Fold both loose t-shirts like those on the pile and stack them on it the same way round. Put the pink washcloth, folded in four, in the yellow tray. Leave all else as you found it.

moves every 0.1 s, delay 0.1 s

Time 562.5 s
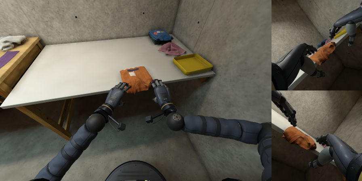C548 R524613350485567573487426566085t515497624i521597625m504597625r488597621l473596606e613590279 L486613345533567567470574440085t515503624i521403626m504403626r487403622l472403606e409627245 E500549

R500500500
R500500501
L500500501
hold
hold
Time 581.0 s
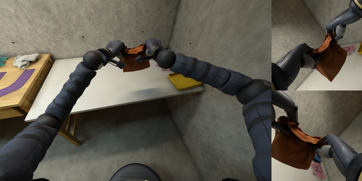C548 R514576391487576563485435575000t524558616i520582629m504547625r488569622l473570609e597566306 L484576385527576559468564431000t523447617i520420629m505449627r487431622l473415610e412600297 E500549

R500491500e500487499 L500491500e500488497
Re499495500
R500499500
L500499500
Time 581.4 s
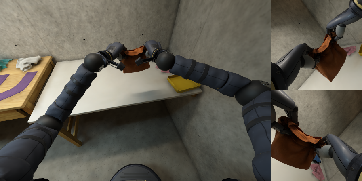C548 R514578391487576563485436575000t524558616i520582629m504547625r488569622l473570609e597567306 L484578385527577559468564430000t523447617i520420629m505449627r487431622l473415610e412601297 E500549

hold
hold
hold
hold
hold
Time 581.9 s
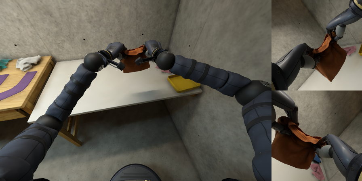C548 R514578391487576563485435575000t524558616i520582629m504547625r488569622l473570609e597566306 L484578385527576559468564431000t523447617i520420629m505449627r487431622l473415610e412601297 E500549

hold
hold
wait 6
Re498505500
Re496517498
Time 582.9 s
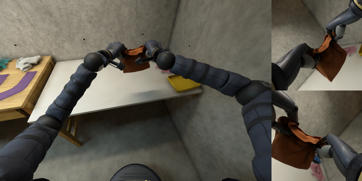C548 R514577391487576563485435575000t524558616i520582629m504547625r488569622l473570609e597567306 L484577385527576559468564431000t523447617i520420629m505449627r487431622l473415610e412601297 E500549

Re492527497
Re490532495
Re487533495
Re485533494
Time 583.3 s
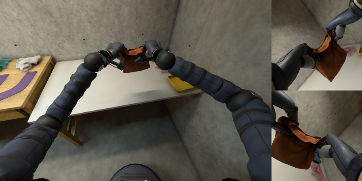C548 R514577391487576563485436575000t524558616i520582629m504547625r488569622l473570609e592580304 L484578385527576559468564431000t523447617i520420629m505449627r487431622l473415610e412601297 E500549

Re482532494
Re480531493
Re477531492
R500500499e476528492
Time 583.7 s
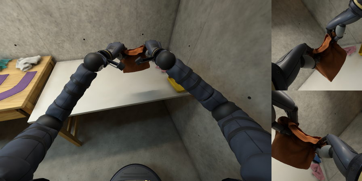C548 R514577391487576563485436575000t524558616i520582629m504547625r488569622l473570609e584593301 L484577385527576559468564431000t523447617i520420629m505449627r487431622l473415610e412601297 E500549

Re485517495
hold
hold
hold
hold
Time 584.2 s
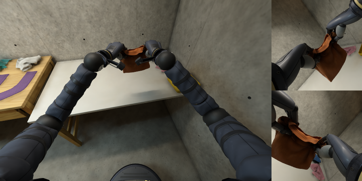C548 R514577391487576563485435575000t524558616i520582629m504547625r488569622l473570609e580598300 L484577385527576559468564431000t523447617i520420629m505449627r487431622l473415610e412601297 E500549

R500500500 B502500500
B507500500
B515500501
B524500502
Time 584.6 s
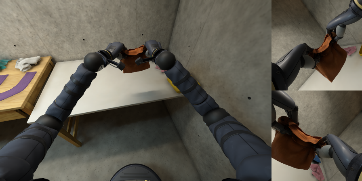C548 R514577391487576564485435574000t524558616i520582629m504547625r488569622l473570609e580598301 L484577385527576559468565431000t523447617i520420629m505449627r487431622l473415610e412601298 E500549

R500502503499500500500 B532500503
B539500503
B546500503
B552501503
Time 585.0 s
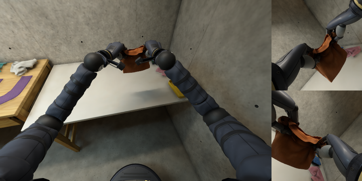C548 R514577391487577563485436575000t524558616i520582629m504547625r488569622l473570609e580597301 L484577385527576559468565431000t523447617i520420629m505449627r487431622l473415610e412601297 E500549

B557501503
B561501501
B565500500
B568500500
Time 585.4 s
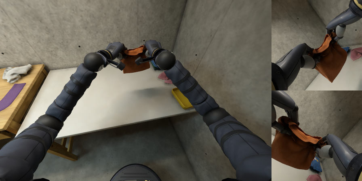C548 R514577391487577563485436575000t524558616i520582629m504547625r488569622l473570609e580597300 L484577385527576559468565431000t523447617i520420629m505449627r487431622l473415610e412601297 E500549

B570500501
B570500501
B570500501
B568500501
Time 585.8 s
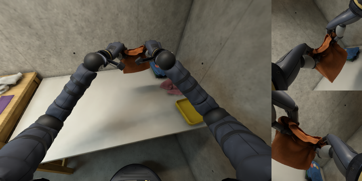C548 R514578391487577563485436575000t524558616i520582629m504547625r488569622l473570609e580597300 L484577385527576559468564431000t523447617i520420629m505449627r487431622l473415610e412601297 E500549

B566501501
R501499499 B563501501
B559500500
B554500499
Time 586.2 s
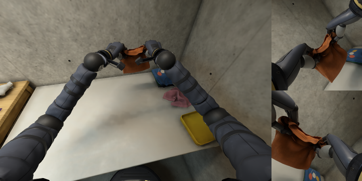C548 R514578391487577563485436575000t524558616i520582629m504547625r488569622l473570609e580597300 L484578385527577559468564430000t523447617i520420629m505449627r487431622l473415610e412601296 E500549

B548500500
B541500501
B534500500
B527500500
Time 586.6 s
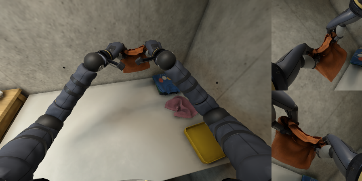C548 R514578391487577563485436575000t524558616i520582629m504547625r488569622l473570609e580597300 L484578385527577559468564430000t523447617i520420629m505449627r487431622l473415610e412601296 E500549

B520500500
B511500500
hold
hold
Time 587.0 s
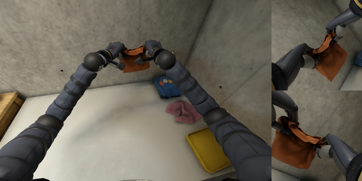C548 R514578391487577563485436575000t524558616i520582629m504547625r488569622l473570609e580597299 L484578385527577558468564430000t523447617i520420629m505449627r487431622l473415610e412601296 E500549

B500500500
hold
hold
hold
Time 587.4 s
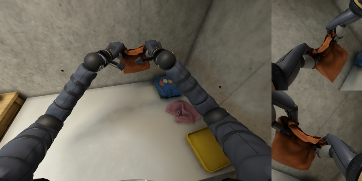C548 R514578391487577563485436575000t524558616i520582629m504547625r488569622l473570609e580597300 L484577385527576559468564431000t523447617i520420629m505449627r487431622l473415610e412601297 E500549

hold
hold
hold
R502500501 L502500501
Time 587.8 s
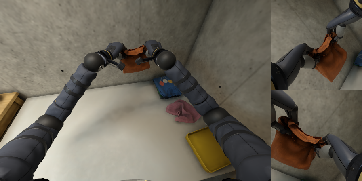C548 R514577391487577563485436575000t524558616i520582629m504547625r488569622l473570609e580597300 L484577385527576559468564431000t523447617i520420629m505449627r487431622l473415610e412601297 E500549

R511502507500501500500 L511502507500501501500
R521503512499502500500 L520503512
R526503515499502500500 L525503515500502501500
R526503515499502500500 L526504515500502501500
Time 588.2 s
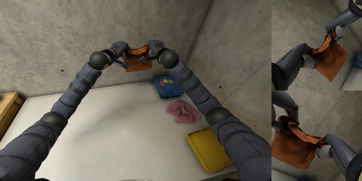C548 R522579395488577562486436576000t524558616i520582629m504547625r488569622l473570609e584596300 L491579389527577558466564431000t523447617i520420629m505449627r487431622l473415610e418600300 E500549

R525504514500502500500 L525504514500502501500
R523504513500502500500 L524505513500501502500
R523505512499502500500 L523505513500501502500
R524505512499502500500 L523506512
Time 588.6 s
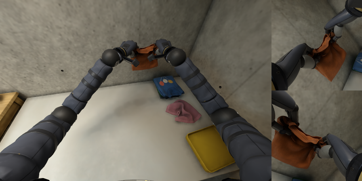C548 R532581401490578562488437577000t524558616i520582629m504547625r488569622l473570609e588595298 L502581395526578557463563432000t523447617i520420629m505449627r487431622l473415610e427598305 E500549

R524506512500502500500 L523506511500501501500
R523506511 L522506511500502501500
R522506510499501500500 L522506510500502501500
R522506509e512493497 L522506509500501501500
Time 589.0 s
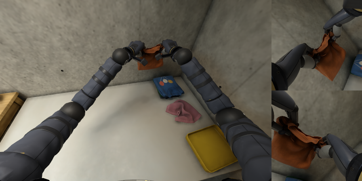C548 R542584406491578561489438578000t524558616i520582629m504547625r488569622l473570609e592594297 L512584400526578556460562433000t523447617i520420629m505449627r487431622l473415610e435595308 E500549

R522506509 L521507509500501501500
R522507508 L521506508500501501500
R521508508 L521508508500501502500
R521509508499500500500 L521508508
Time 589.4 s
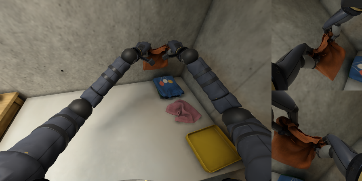C548 R552587410492579561489438578000t524558616i520582629m504547625r488569622l473570609e596592295 L521587404525579556457561433000t523446617i520420629m505449627r487431622l473415610e443593310 E500549

R521509508 L520508508500501501500
R521509508 L520509507500501501500e513488506
R520510507499500500500 L520510507500501502500e510485507
R519510507 L519510507e512484507
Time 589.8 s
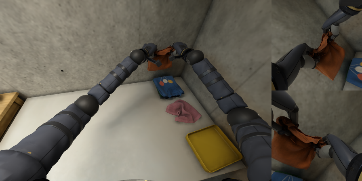C548 R561591413491580560489439579000t524558616i520582629m504547625r488569622l473570609e599590294 L530591407525580555455560434000t523446617i519420629m505449627r487431622l473415610e450588312 E500549

R520510507 L519511506499500501500e513485505
R520510506 L519511506499501501500e515484505
R519512505499500500500 L519512505500501502500e516485504
R519512505 L518511505e518485503
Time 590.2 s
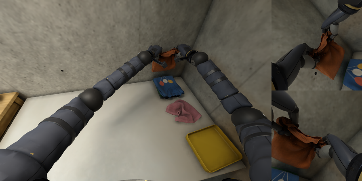C548 R569596416491580559489440579000t524558616i520582629m504547625r488569622l473570609e601588294 L538596410523580555453558434000t523446617i519420629m505449627r487431622l473415610e456581314 E500549

R519512505499499500500 L518512504500500501500e520485501
R517511504 L516511504e520486500
R510507502 L510507502500501501500e513492499
R503502501
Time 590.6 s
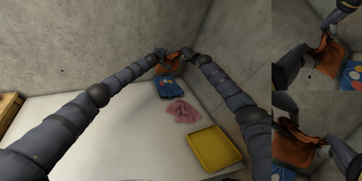C548 R576601417491581558488441580000t524558616i520582629m504547625r488569622l473570609e603586293 L545601411523581554451558434000t523446617i519420629m505450627r487431622l473415610e464576314 E500549

hold
hold
hold
hold
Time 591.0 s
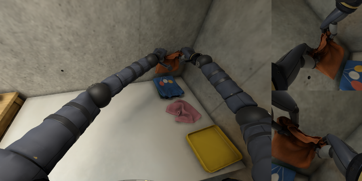C548 R576601418491581558488441580000t524558616i520582629m504547625r488569622l473570609e603586293 L545601411523581554451558434000t523446617i519420629m505450627r487431622l473415610e464576314 E500549

hold
hold
hold
hold
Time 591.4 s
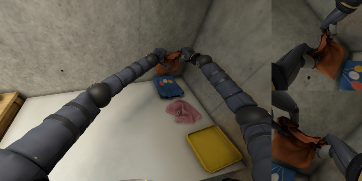C548 R576601418491581558488441580000t524558616i520582629m504547625r488569622l473570609e603586293 L545601411523581554451558434000t523446617i519420629m505450627r487431622l473415610e464576314 E500549

hold
R499509501 L499509502
R497518503 L497518503e502499500
R497521503 L497520503e502498500
R498518503 L496517503e502499500
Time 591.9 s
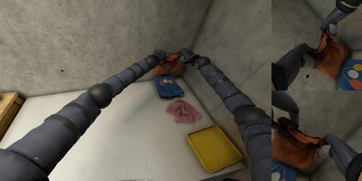C548 R575605418491581558488441580000t524558616i520582629m504547625r488569622l473570609e601588294 L544605412523581554451558435000t523446617i519420629m505450627r487431622l473415610e465575314 E500549

R499515501 L498515500e503502499
R499512499 L499513498e502503498
R500509495 L500511495e498505499
R502508491501500500500 L501509491e492509499
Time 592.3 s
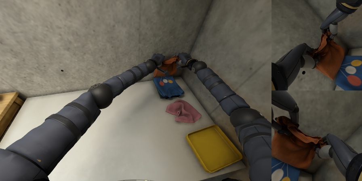C548 R575612419491581558488441580000t524558616i520582629m504547625r488569622l473570609e600590293 L544612412523581554451558435000t523446617i519420629m505450627r487431622l473415610e465577313 E500549

R503507486 L502507486501499499500e486511500
R504507482501500500500 L503506482e484511500
R504508480502500500500 L503508480501500499500e485510500
R504509479 L504510479e487509499
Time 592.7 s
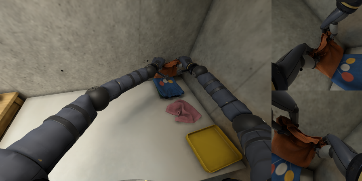C548 R576615412491580560488440579000t524558616i520582629m504547625r488569622l473570609e604595286 L545615406523580555452559435000t523446617i519420629m505450627r487431622l473415610e459581313 E500549

R505510479501500501500 L504511479501500499500e488509499
R504512478501500501500 L503512478e489509499
R504513479502500500500 L504512479501500499500e491511496
R504513480502500500500 L503513480501500499500e493510496
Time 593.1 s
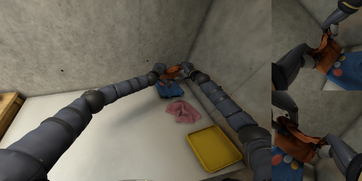C548 R578620403490578561488438577000t524558616i520582629m504547625r488569622l473570609e607601276 L546620397524579557453561436000t523446617i519420629m505450627r487431622l473415610e455586312 E500549

R504515481502501500500 L503515481502500499500e495509497
R503516483502501501500 L503516482502500499500e496511495
R503518484502500501500 L503518484502500499500e498515492
R503518485502500500500 L503518485502500499500
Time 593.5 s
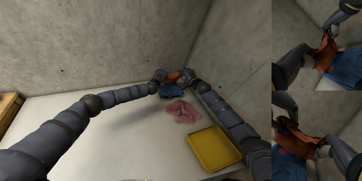C548 R579627395490576564489435575000t524558616i520582629m504547625r488569622l473570609e607606268 L548627389526577559454563438000t523446617i519420629m505450627r487431622l473415610e453591310 E500549

R503518487502500500500 L502518487501500499500
R502516489502500501500 L502516488501500498500
R502515491502500501500 L501515491502500498500
R501514493502500500500 L501514493
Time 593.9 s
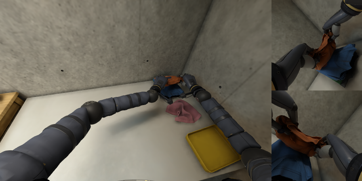C548 R580634390489574566489433573000t524558616i520582629m504547625r488569622l473570609e606610262 L549634384527575561456566439000t523446617i519420629m505450627r487431622l473415610e453598305 E500549

R501514494502500500500 L501513494501500499500
R501513495 L501513494501500499500
R501512496 L500512496501500499500
R500510498501500500500 L500510497501500499500
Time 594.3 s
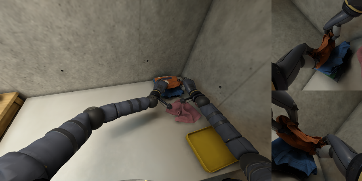C548 R581640387489572568489431572000t524558616i520582629m504547625r488569622l473570609e604613260 L549640381529573562456568441000t523446617i519420629m505450627r487431622l473415610e455601302 E500549

R500506499 L500506499
hold
hold
hold
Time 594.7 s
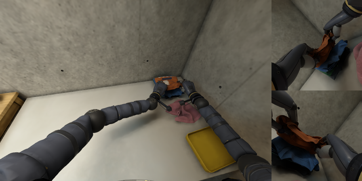C548 R581642387489572569489430571000t524558616i520582629m504547625r488569622l473570609e603613260 L549642381529572563457568441000t523446617i519420629m505450627r487431622l473415610e455602302 E500549

hold
R500500500
L499500500
L499499501
hold
L499500500
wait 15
R499490503 L499490502e496493506
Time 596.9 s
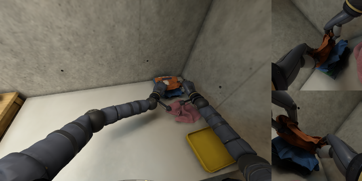C548 R581642387489572569489431571000t524558616i520582629m504547625r488569622l473570609e603613260 L549642381529572563457568441000t523446617i519420629m505450627r487431622l473415610e455602302 E500549

R497480507499501500500 L498480504499500501500
R496476510 L497476506
R496476511498500500500 L496477508499500501500
R497476512 L496476510499500501500
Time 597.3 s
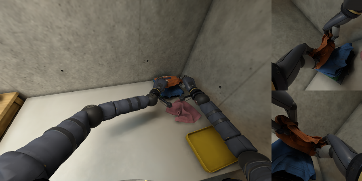C548 R579633391490573567489432572000t524558616i520582629m504547625r488569622l473570609e605611263 L548633384528573562456567440000t523446617i519420629m505450627r487431622l473415610e452597306 E500549

R497475514498500500500 L497476512498500501500
R496476516 L497475515498500501500
R496474519498500500500 L496474518498500501500e499476513
R496473522498500500500 L495474521498499501500e501474513
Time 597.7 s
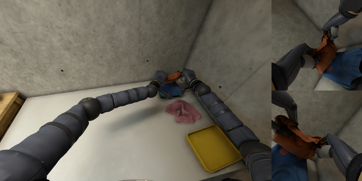C548 R578623398490575565489434574000t524558616i520582629m504547625r488569622l473570609e606605271 L547622390527576560455565439000t523446617i519420629m505450627r487431622l473415610e451589311 E500549

R496473524498500499500 L495474524498499502500
R495477524497500499500 L495477525498500502500
R495480524 L495480524
R495485523498501500500 L495485522498500501500
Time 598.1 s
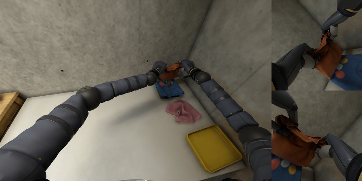C548 R576613408490577563488437576000t524558616i520582629m504547625r488569622l473570609e605597283 L545613400525578558454562437000t523446617i519420629m505450627r487431622l473415610e453579315 E500549

R496488522498501500500 L495488522
R496490521498500500500 L495491522499500501500
R496492520 L496493520499500501500
R496494517499500500500 L497494517499500501500
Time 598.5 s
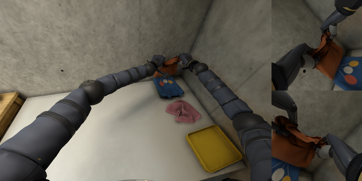C548 R574609417490579560488439578000t524558616i520582629m504547625r488569622l473570609e601590292 L543609410524579556452560436000t523446617i519420629m505450627r487431622l473415610e459572316 E500549

R497496513 L497496513
R498501508 L498501508
R499507504 L498507503
R500512502 L499512501
